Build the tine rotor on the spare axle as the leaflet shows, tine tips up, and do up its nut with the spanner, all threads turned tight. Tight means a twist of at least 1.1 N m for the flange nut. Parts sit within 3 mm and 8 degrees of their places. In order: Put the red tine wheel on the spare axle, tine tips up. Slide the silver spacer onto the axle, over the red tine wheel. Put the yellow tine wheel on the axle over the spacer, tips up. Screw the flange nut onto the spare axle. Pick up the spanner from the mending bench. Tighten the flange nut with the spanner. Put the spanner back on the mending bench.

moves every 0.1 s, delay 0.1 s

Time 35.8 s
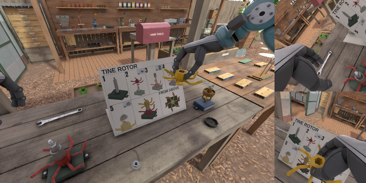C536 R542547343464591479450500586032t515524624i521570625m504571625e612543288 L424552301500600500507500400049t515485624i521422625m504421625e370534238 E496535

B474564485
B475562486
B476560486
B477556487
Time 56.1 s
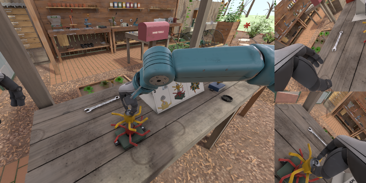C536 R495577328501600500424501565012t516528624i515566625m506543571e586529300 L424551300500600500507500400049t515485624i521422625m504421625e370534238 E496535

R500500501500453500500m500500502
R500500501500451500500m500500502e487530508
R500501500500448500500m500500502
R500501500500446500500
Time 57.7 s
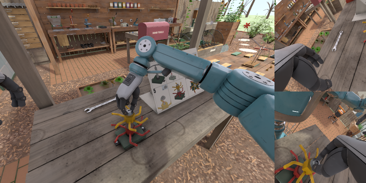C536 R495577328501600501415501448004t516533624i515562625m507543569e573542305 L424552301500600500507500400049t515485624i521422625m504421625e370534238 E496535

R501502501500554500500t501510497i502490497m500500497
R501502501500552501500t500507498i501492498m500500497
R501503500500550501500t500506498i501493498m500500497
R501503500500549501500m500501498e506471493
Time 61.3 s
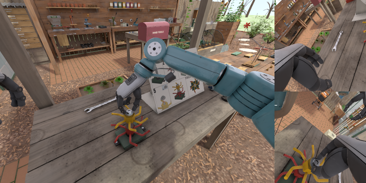C536 R495577328500600500419500442009t515530625i515565626m506543574e566544306 L424552300500600500507500400049t515485624i521422625m504421625e370533238 E496535

R499501499500469499500t501504499i501496499
R500501500501489499500t501510497i502491497m500500498
Rt501514496i502487496m500500497
R501502501501505499500m500500497
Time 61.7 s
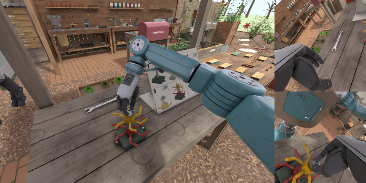C536 R495577328499600499446499416004t515533624i516561625m506543573e556542306 L424552301500600500507500400049t515485624i521422625m504421625e370533238 E496535

R501503501501525499500m500500497
R501503501501546499500m500500497
R501503501500556500500m500500497e558501496
R501503502500557500500i502489497m500500497
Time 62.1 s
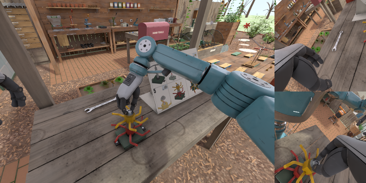C536 R495577328501600500416501446004t515533624i516561625m506543569e573543305 L424552301500600500507500400049t515485624i521422625m504421625e370533238 E496535

R501503502500555500500
R501503501500553500500t502510497i501491497m500500497
R501504501500551500500t502509497i500492497m500500497e521475491
R501504501500549500500t502508498i500493498
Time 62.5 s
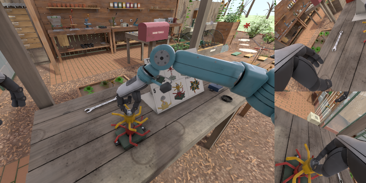C536 R495577328501600500402501521004t515533624i516561625m507543565e586536302 L424552301500600500507500400049t515485624i521422625m504421625e370533238 E496535

R501504500500549500500m500501498e498484498
R501504501500552500500t501511497i501490497e485492503
R501504501500555500500m500501499
R501504501500557500500i502491497
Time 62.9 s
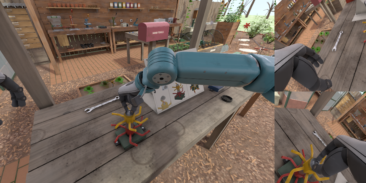C536 R495578329500600499441501581004t516533624i516560625m507544563e581530302 L424552301500600500507500400049t515485624i521422625m504421625e370533238 E496535

R501504501500557500500t501510497i501492498e454484504
R501504501500557500500e448483501
R501504501500557499500i501493498e446489499
R501504500499558499500t502510497i501494498e447486494 Le500501500
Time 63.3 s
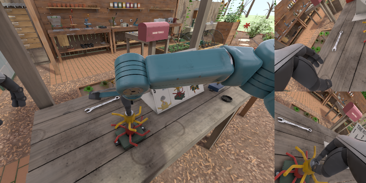C536 R495578329499600500519501598005t515532624i516560625m507545563e561524303 L424552301500600500507500400049t515485624i521422625m504421625e370534238 E496535

R501503500500547499500t501506499i501497499e457483490
R501501500501526499500t501501500i499500500
R501500500500498500500t500499500i499501500
R501500501500470501500t501499500i500502500e525494501
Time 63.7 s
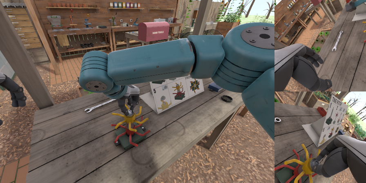C536 R495578329500600500565500576006t515531625i516560625m507545563e551520300 L424552301500600500507500400049t515485624i521422625m504421625e370533238 E496535

R500500501500451501500t500498500i500502500
R500500500500444500500t500498500i500503500e550499501
R500499500500443500500t500498499i500501500
R500500499500443501500
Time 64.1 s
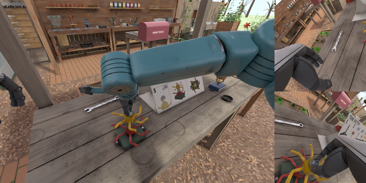C536 R495577329501600499502501600011t515528625i516563625m507545563e570519301 L424552300500600500507500400049t515485624i521422625m504421625e370533238 E496535

R500500500500444501500t500499500i500501500m500499503e546518498
R500500501501447501500m500499506
R500499500500449501500i500502500m500500503
R500500500500451501500m500500506
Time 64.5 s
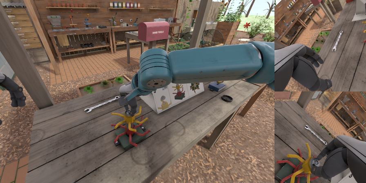C536 R495577328501600500431501572012t515527624i516564625m507543567e585527300 L424552300500600500507500400049t515485624i521422625m504421625e370533238 E496535

R500500501500452501500
R499500501501451500500i499500501m500500505e493534508
R500500500501450500500e480539511
R500501500500447500500m500500502
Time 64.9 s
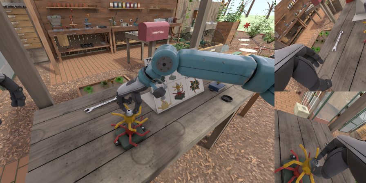C536 R495577328501600500400501510012t515527625i515566626m507543572e583540303 L424552300500600500507500400049t515485624i521422625m504421625e370533238 E496535

R500501500500445500500t500501500i500498500m499500502
R500500499501444500500t500503500i500497500
R500500499501444500500t500505499i501494499
R500500500501457500500t501510498i502490497m500500497
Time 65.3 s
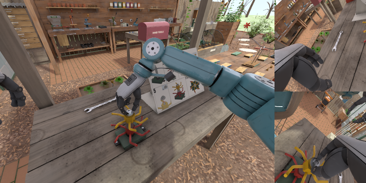C536 R495577328500600500423500436010t515529625i515564626m506543574e563544306 L424552300500600500507500400049t515485624i521422625m504421625e370533238 E496535

R500501500501479499500t501513496i502486495
R501502501m500500497
R501502501m500500497
R501503501500515499500i502489497m500500497e518500501
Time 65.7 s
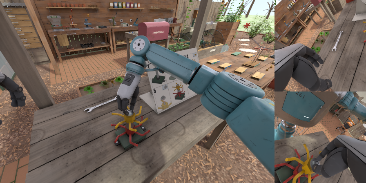C536 R495577328499600500445500417004t516533624i516560625m506544571e557544306 L424552301500600500507500400049t515485624i521422625m504421625e370533238 E496535

R501503501500537499500t500504499i501494499m500500497
R501503502501552499500i501495499m500500497
R501503502500557500500t501506499i501494498e556499493
R501504501500556500500t501508498i501491497
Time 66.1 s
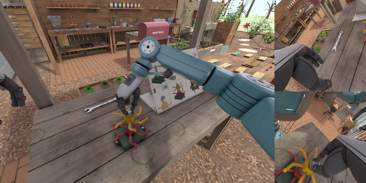C536 R495577328501600500410501457005t515533624i516560625m506544567e576544305 L424552301500600500507500400049t515485624i521422625m504421625e370533238 E496535

R501503501500554500500t501509498m500501499
R501503501500553500500i501489497m500501498
R501503501500551500500t501511497
R501504500500551500500i501488496m500500498e502486498
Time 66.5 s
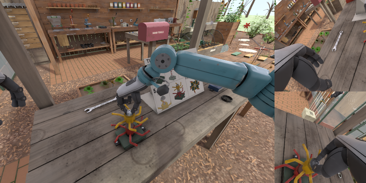C536 R495578329501600500405501532005t515533624i516560625m506545565e586537302 L424552301500600500507500400049t515485624i521422625m504421625e370533238 E496535

R501504500500553500500e490491502
R501504501500556500500t501509498i501490497e477489505
R501504501500557500500t501508498i501492498m500500499e466487506
R501504500500558500500t501507498i501493498e457485505
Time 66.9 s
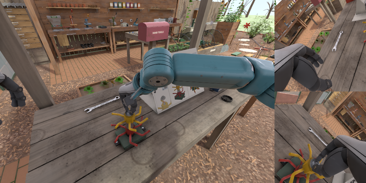C536 R495577329500600499454501589005t515532624i516560625m506545564e578532303 L424552301500600500507500400049t515485624i521422625m504421625e370533238 E496535

R502504500500558500500t501507498i501494498e451483502
R501504500500557499500t501505499i500496499m500500501e448485499
R501504500500557499500t501505499i500497499m500500502e446478493
R501504500501552499500t501503499i500498499m500500501e451473487 Le500503502
